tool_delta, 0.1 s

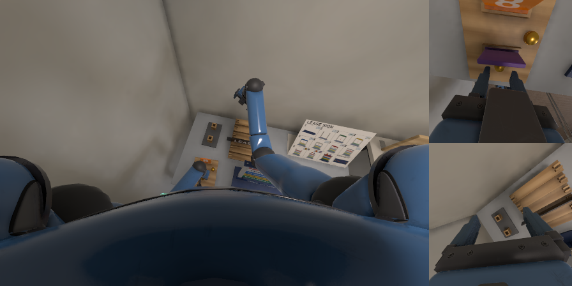R 167 669 589, -4 91 42, 74 30 -60, 94. L -81 967 209, 0 100 0, 97 0 -25, 45. Base. Camera 1039, 0 90 43, 100 0 0

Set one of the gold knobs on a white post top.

R500500500 L500498514 B500500500
